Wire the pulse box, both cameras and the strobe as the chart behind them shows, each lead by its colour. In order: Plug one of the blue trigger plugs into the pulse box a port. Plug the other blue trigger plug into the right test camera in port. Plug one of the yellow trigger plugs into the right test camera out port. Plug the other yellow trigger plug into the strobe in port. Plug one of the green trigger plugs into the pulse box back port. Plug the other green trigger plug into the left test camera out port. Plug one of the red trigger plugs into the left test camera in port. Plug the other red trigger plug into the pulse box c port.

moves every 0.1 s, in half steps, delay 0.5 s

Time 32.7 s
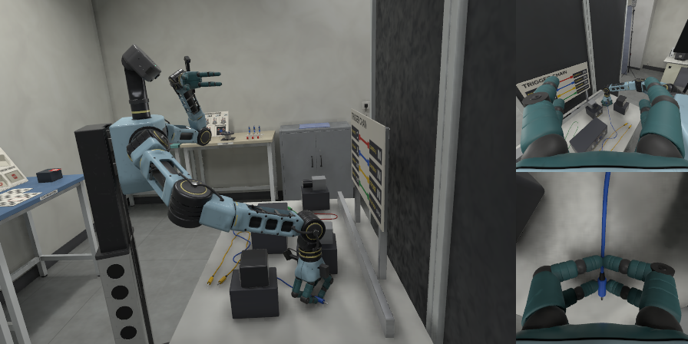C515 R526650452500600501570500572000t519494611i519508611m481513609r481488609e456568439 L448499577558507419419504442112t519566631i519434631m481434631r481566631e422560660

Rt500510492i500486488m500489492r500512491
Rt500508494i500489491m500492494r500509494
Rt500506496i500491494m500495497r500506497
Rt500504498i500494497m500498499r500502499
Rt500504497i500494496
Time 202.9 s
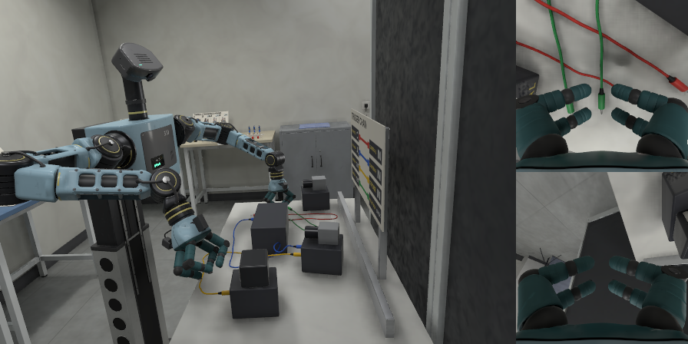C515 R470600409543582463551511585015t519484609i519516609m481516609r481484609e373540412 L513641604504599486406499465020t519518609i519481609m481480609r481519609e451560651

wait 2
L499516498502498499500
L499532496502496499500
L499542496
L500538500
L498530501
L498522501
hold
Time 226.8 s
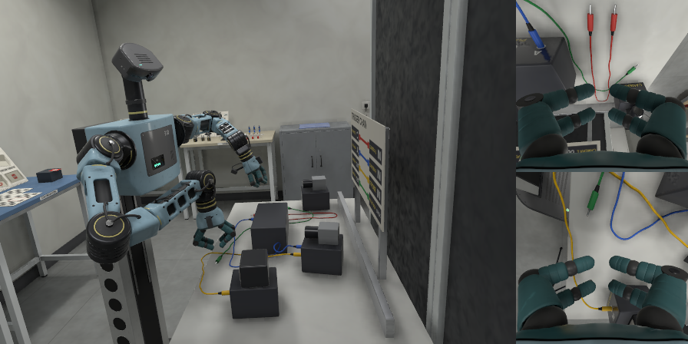C515 R459626491510599502599489513015t519484609i519516609m481516609r481484609e410581426 L498609596544590503513490599016t519516609i519484609m481484609r481516609e438546659

R490542555501514504500 L565470555538548505500
R492538537 L545478537531540504500
R493532522 L526484520522532503500
L510492509513520502500
hold
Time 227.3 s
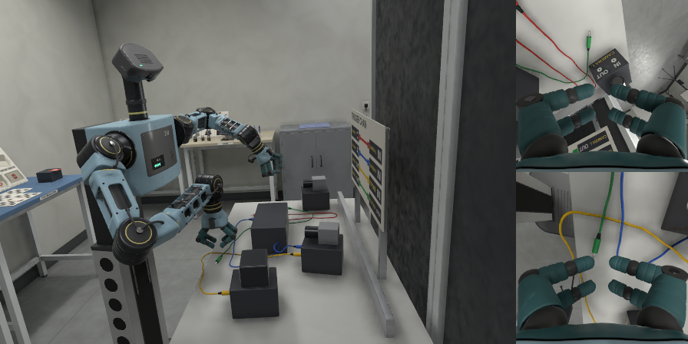C515 R457634508502600503600499495015t519484609i519516609m481516609r481484609e418591439 L516602615556583510546459579016t519516609i519484609m481484609r481516609e431542661

R497502499
hold
hold
L499498496
hold
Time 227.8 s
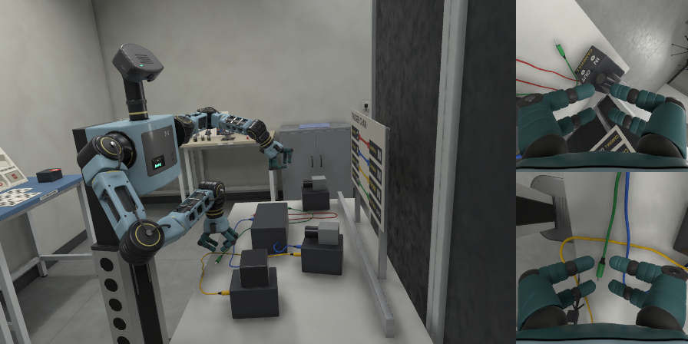C515 R456641515500600503600500491015t519484609i519516609m481516609r481484609e420596446 L524598622556582511565448556016t519516609i519484609m481484609r481516609e433542661

hold
L497498499
hold
hold
R499508498500512500500
R500516500500524500500
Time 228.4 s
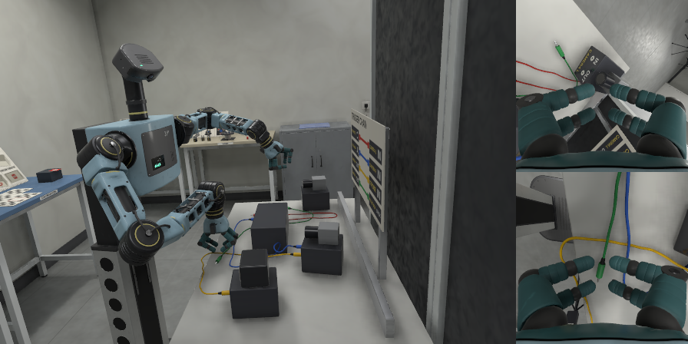C515 R456641515501600504600500491015t519484609i519516609m481516609r481484609e419596446 L524599621556582511565448556016t519516609i519484609m481484609r481516609e433542661

R501522502500532500500
R501526504500532500500
R499528503500522500500
R498530501
R497528499
R497522499
R497514497
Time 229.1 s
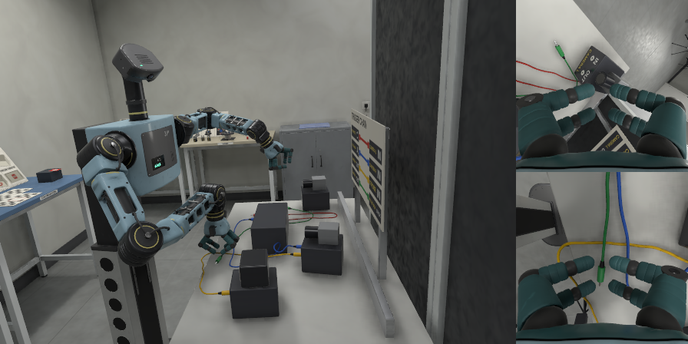C515 R456644515501600503597500478015t519484609i519516609m481516609r481484609e418597447 L524598621556582511565448556016t519516609i519484609m481484609r481516609e433542661

R497506499
hold
hold
Rt500505500i500495500m500495500r500504500
hold
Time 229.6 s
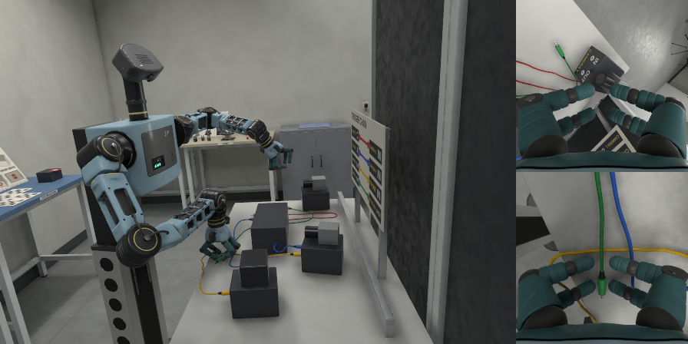C515 R457650515501600503596500471015t519484609i519516609m481516609r481484609e416599448 L524598621556582511565448556016t519516609i519484609m481484609r481516609e433542661

Rt500505500r500504501
Rt500505500i500495500m500498501r500504501
Rt500505500i500495501m500501501r500499501
Rt500505500i500495500
Rt500505500i500495500m500501500
Rt500506499i500494499
Rt500501499i500498499m500499500r500501500
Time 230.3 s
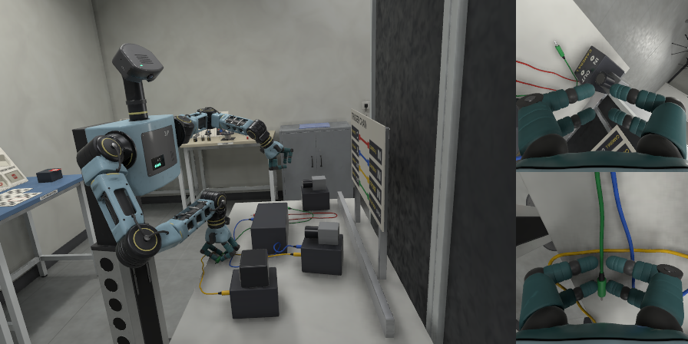C515 R457650515501600503596500471007t519489609i519512609m481512608r481487608e416599448 L524599621556582511565448556016t519516609i519484609m481484609r481516609e433542661

Rt500503497i500496496m500496498r500504498
Ri500494495m500494497r500505497
R497502499t500504497i500494496r500505498
R497502499m500496498
hold
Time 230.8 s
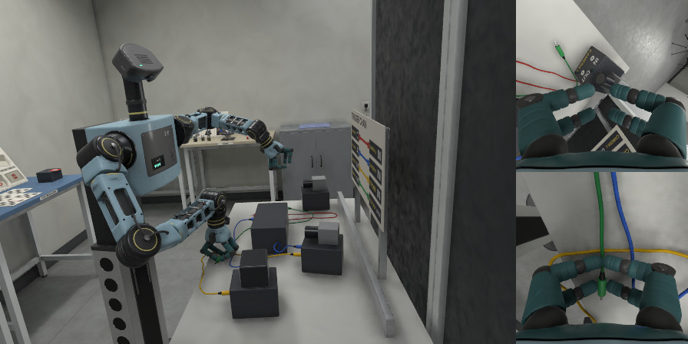C515 R457650515501600503596500471000t519494610i519508610m481513609r481487609e416599448 L524598622556582511565448556016t519516609i519484609m481484609r481516609e433542661

hold
hold
R499496498
R499488498
R501472502500496500500
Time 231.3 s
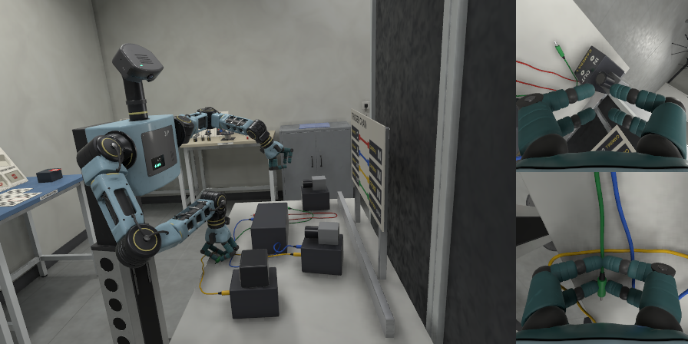C515 R457650515501600503596500471000t519494610i519507609m481511608r481488608e416599448 L524598622556582511565448556016t519516609i519484609m481484609r481516609e433542661

R500458506500490500500
R500454513499472498500
R502458516497452499500
R503466520496432499500
R504474522496420499500e549470512
R504482524496416501500
R506488521496414501500
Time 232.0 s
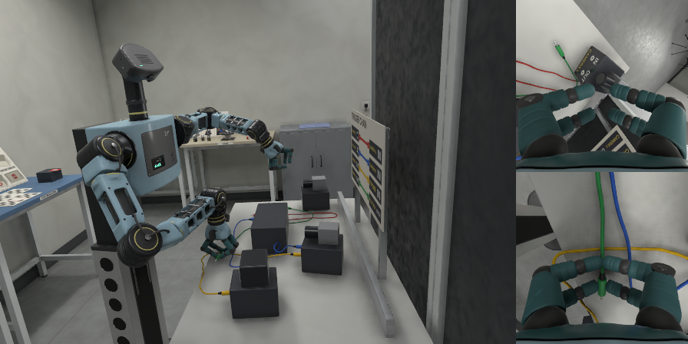C515 R457647516501600503596500473000t519494610i519507609m481511609r481488609e417598448 L524598621556582511565448556016t519516609i519484609m481484609r481516609e433542661

R506490521498414501500
R507492519500414500500
R509494518500414500500
R512498515501414502500
R516500514501414502500
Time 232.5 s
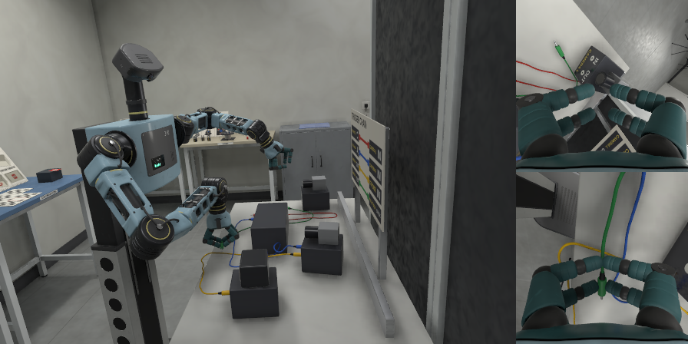C515 R458640520501600501598499520000t519494610i519507609m481511609r481488609e426594450 L524598622556582511565448556016t519516609i519484609m481484609r481516609e433542661

R519500512501414504500
R520500510501420504500
R524502508503430501500
R527504505503450501500
R529506504502470499500
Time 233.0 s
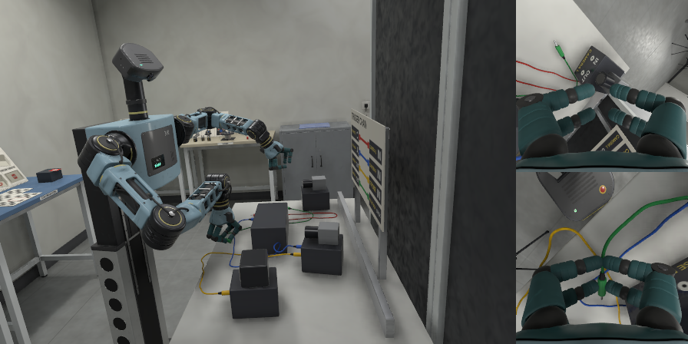C515 R460638525500600500566500575000t519494610i519507609m481511609r481488609e433588453 L524598621556582511565448556016t519516609i519484609m481484609r481516609e433542661

R522506501
hold
hold
hold
hold
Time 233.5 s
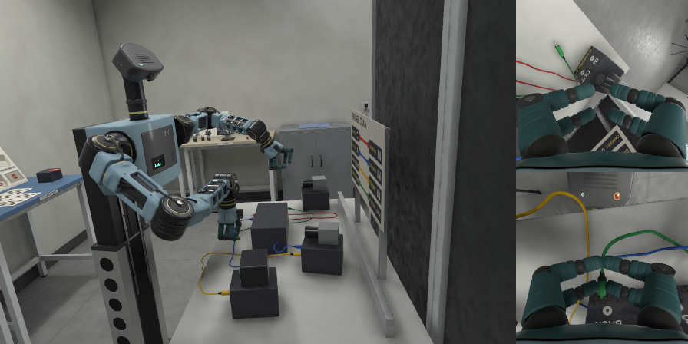C515 R465639527497600500516500599000t519494610i519507609m481511609r481488609e439583455 L524599622556582511565448556016t519516609i519484609m481484609r481516609e433542661

R505496496499498498500
R513496495501496496500
R517496494
R517498494
R516498496499500498500
R514498497
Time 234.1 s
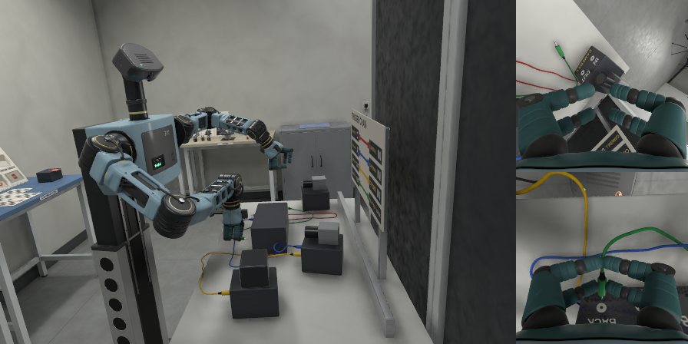C515 R468640527498600501510500599000t519494610i519507609m481511609r481488609e440583456 L524598621556582511565448556016t519516609i519484609m481484609r481516609e433542661

hold
hold
hold
hold
R501500497t500505497i500493496m500494497r500505497
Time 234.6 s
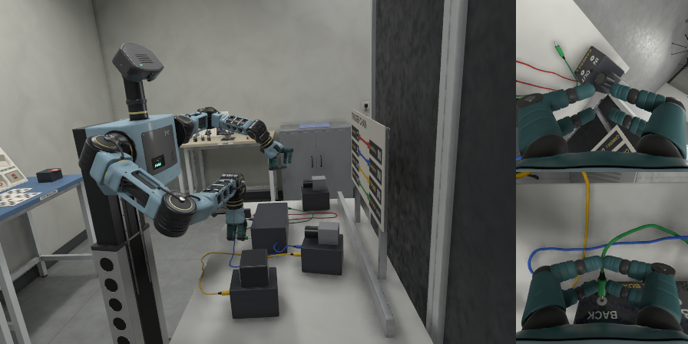C515 R472639527499600501508499600000t519494610i519507609m481511609r481488609e440582456 L524599621556582511565448556016t519516609i519484609m481484609r481516609e433542661

R504500499t500508494i500488491m500489493r500510493
R508500497t500511490i500483485m500484487r500516487
R509500497t500512489i500483484m500484486r500516486
R513500495m500485487r500516486
R516500496t500511490
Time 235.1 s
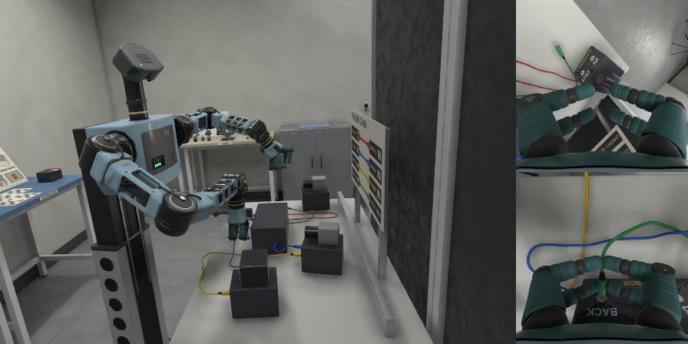C515 R473639527500600500508500600000t519494610i519507609m481511609r481488609e441582457 L524598621556582511565448556016t519516609i519484609m481484609r481516609e433542661

R516500496t500510491i500485487m500487489r500514488
R514500497t500508493i500487490m500489492r500511491
R512500498t500507495i500490492m500492494r500509494
Rt500505497i500493495m500495497r500506496
R499500498t500504497i500494496m500496497r500505497
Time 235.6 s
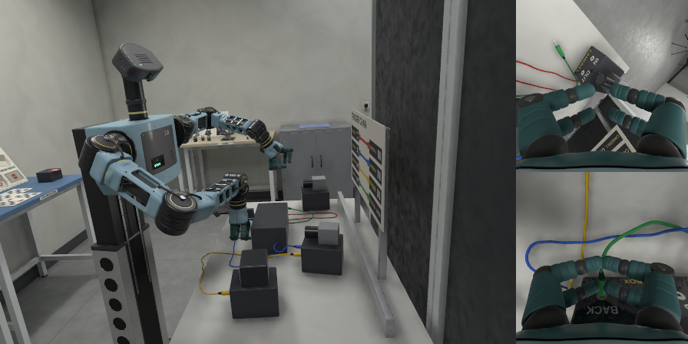C515 R475640526500600500508500600000t519495609i519506609m481509608r481489608e441581457 L524598622556582511565448556016t519516609i519484609m481484609r481516609e433542661

R493498498t500505497i500493495m500495497r500506496
Rt500505496i500492494m500494496
Rt500506496m500493495r500507495
Ri500491494m500492495r500508495
Rt500506495i500490493r500508494
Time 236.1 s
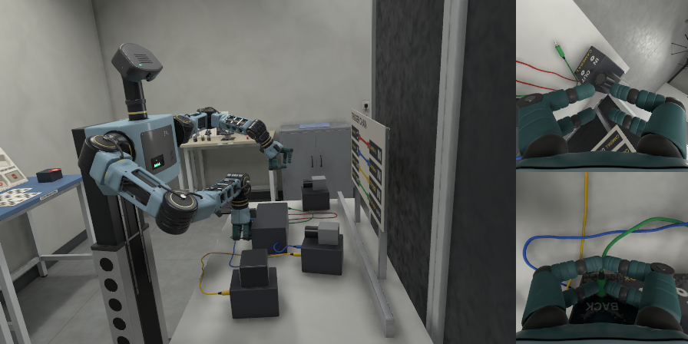C515 R476640526500600500508500600000t519495609i519507609m481510608r481489608e442581458 L524598622556582511565448556016t519516609i519484609m481484609r481516609e433542661

R496500499t500507495i500490492m500491494r500509494
hold
Rt500503497i500494495m500495496r500506496
R497498499t500495499i500503498m500501499r500500499
R497496499t500490500i500509500m500505501r500495501
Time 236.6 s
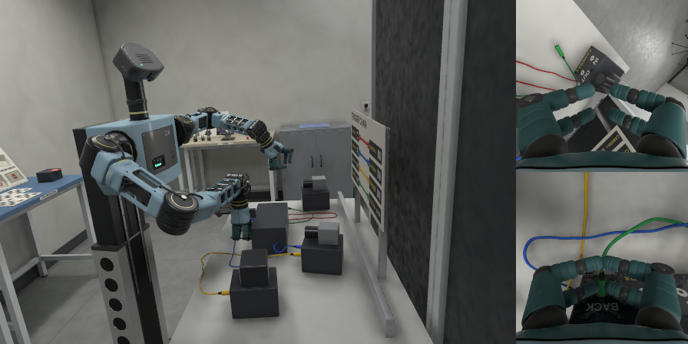C515 R476640526500600500508500600000t519495609i519507609m481510608r481489608e441581457 L524599621556582511565448556016t519516609i519484609m481484609r481516609e433542661

R497490499t500490500i500510500m500506501r500495501
R495470498t500493500m500505501r500495500
R495446498501502497500t500497500i500503500r500498500
R501418496505516492500m500501500e510472481
R512398493511532483500
R526398489520546472500
R537410485524554461500
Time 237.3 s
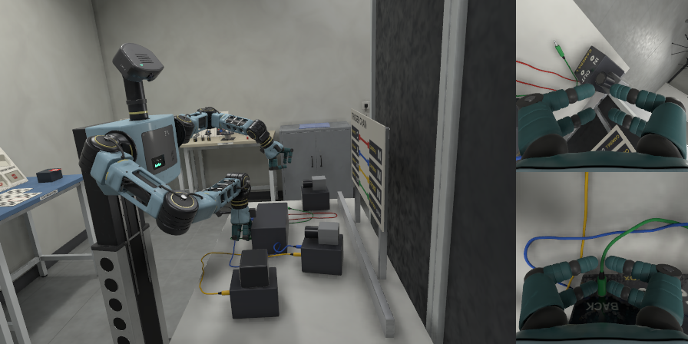C515 R476639526500600500508500600010t519486609i519513609m481514609r481486609e441581458 L524598621556582511565448556016t519516609i519484609m481484609r481516609e433542661

R548424480531558455500
R556432480534560454500
R565436474538560457500
R573438472538562463500
R580440467537564474500
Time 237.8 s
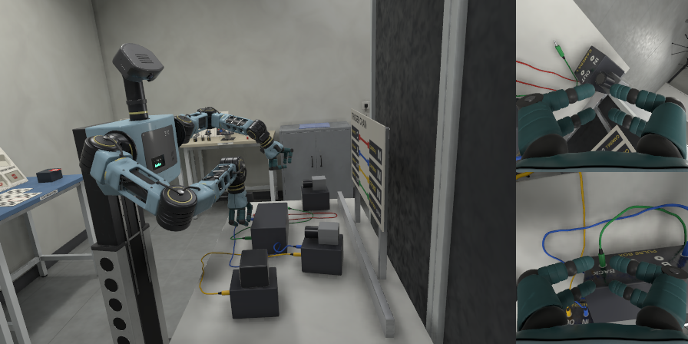C515 R478622526509599505523493597016t519484609i519516609m481516609r481484609e442576453 L524599622556582511565448556016t519516609i519484609m481484609r481516609e433542661

R584444463537566485500
R588448462538568495500
R589452459541568502500
R589458459547564506500
R585464459554560508500
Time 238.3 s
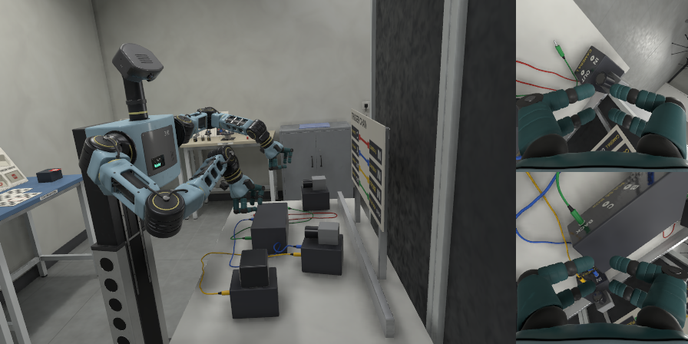C515 R491607521544588516555459573016t519484609i519516609m481516609r481484609e437577444 L524598621556582511565448556016t519516609i519484609m481484609r481516609e433542661

R577470459561556510500
R569476460565552510500
R563482462571546513500
R555488465573542514500
R548494468576538517500e488522507
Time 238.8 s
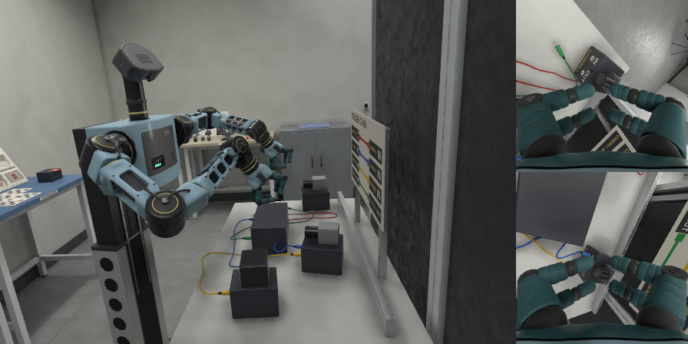C515 R511596514555582516578443525016t519484609i519516609m481516609r481484609e438577447 L524599622556582511565448556016t519516609i519484609m481484609r481516609e433542661

R540500471575536520500
R531502474571532521500
R522506479563528522500
R514506486547524519500
R507504491533518516500
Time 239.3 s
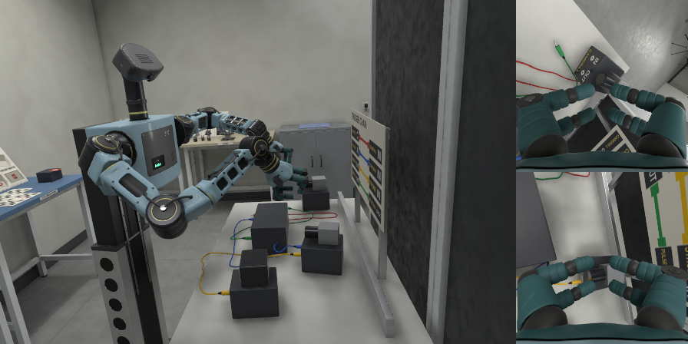C515 R526591506556576534583454468016t519484609i519516609m481516609r481484609e437581449 L524598621556582511565448556016t519516609i519484609m481484609r481516609e433542661

hold
R499500496508506504500
hold
hold
hold
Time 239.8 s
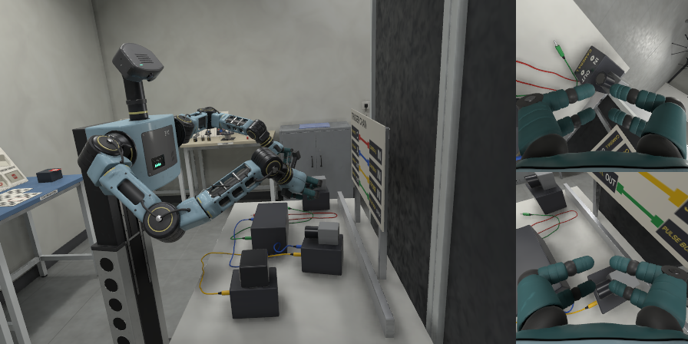C515 R534591502555562556575492435016t519484609i519516609m481516609r481484609e435586451 L524598621556582511565448556016t519516609i519484609m481484609r481516609e433541661

B500500501
B502504508
B504511522
B507520537
B510527551
B512533562
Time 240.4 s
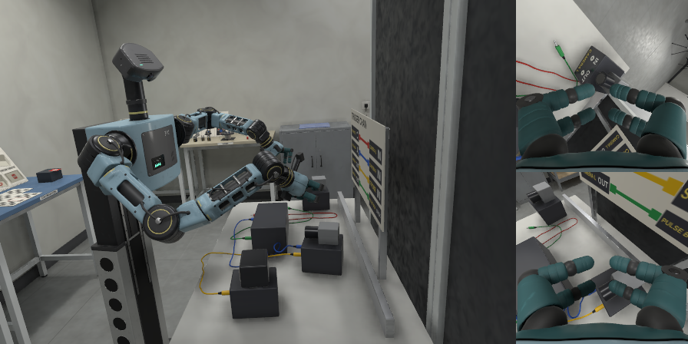C515 R534592501555560557572500430016t519484609i519516609m481516609r481484609e434587452 L524598621556582511565448556016t519516609i519484609m481484609r481516609e433541661

B513537569
B513539572
B513539572
B512537569
B511532561
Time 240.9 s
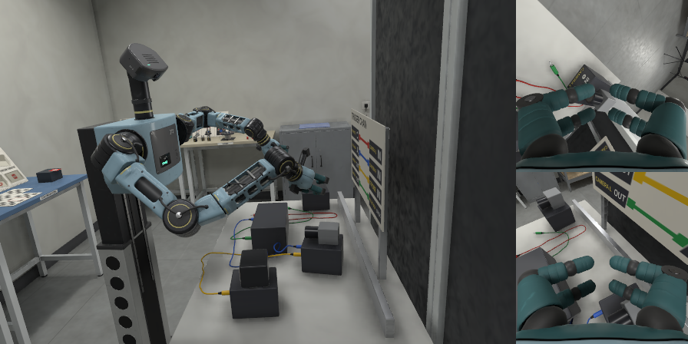C515 R541592522550560563578500438016t519484609i519516609m481516609r481484609e447586464 L520598640555582517559448562016t519516609i519484609m481484609r481516609e425542671

B509526550
B507519537
B504511521
hold
hold
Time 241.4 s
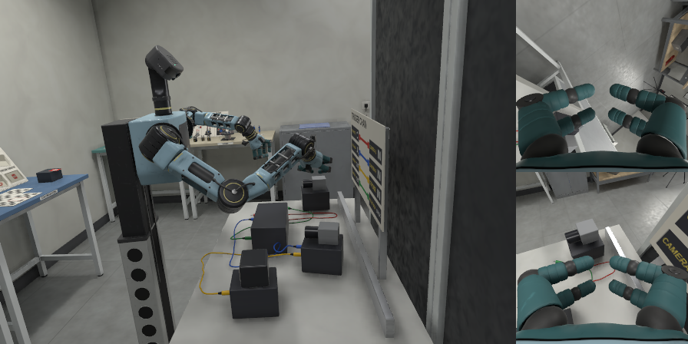C515 R551592582532560573592500460016t519484609i519516609m481516609r481484609e475587501 L500599691549582530541448575016t519516609i519484609m481484609r481516609e400541696

hold
hold
hold
hold
hold
